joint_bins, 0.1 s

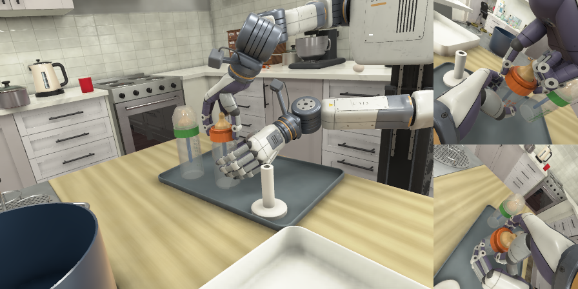R joints 83 2 -88 43 -127 107 -59, 690 -128 141, 0 0 -100, 11 -99 0, 61, tips 17 8 124, 24 84 125, 7 84 125, -10 42 56, -22 41 51. L joints 46 4 -68 71 -19 -46 144, 688 -126 75, 50 -74 -44, -83 -56 -1, 55, tips 15 -12 124, 21 -82 125, 4 -84 126, -13 -81 122, -27 -79 109. Torso joints 696. Camera 1091 370 337, -57 -75 -33, -77 63 -10

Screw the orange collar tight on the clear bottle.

128 135 127 142 127 124 123 191 128 127 128 128 129 128 128 129 128 128 127 129 128 127 129 128 128 128 128 128 128 128 107 128 128 128 128 128 128 128 128 128 128 128 128 128 128 128 128
